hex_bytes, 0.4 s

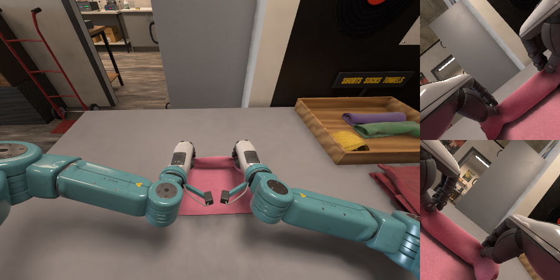R 86 405 358, -10 80 59, -1 -59 81, 0, tips 16 35 125, 21 49 125, 4 49 127. L -61 405 353, 9 80 59, 2 59 -80, 0, tips 16 -39 124, 21 -52 126, 4 -50 124. Base. Head 0 43. Camera 1285, 0 68 73, 100 0 0

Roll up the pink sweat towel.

7F96A17DA70A8057E8FFF80080080080080080080080080080895B7DA8F081180EFFF800800800800800800800800800800800800800800
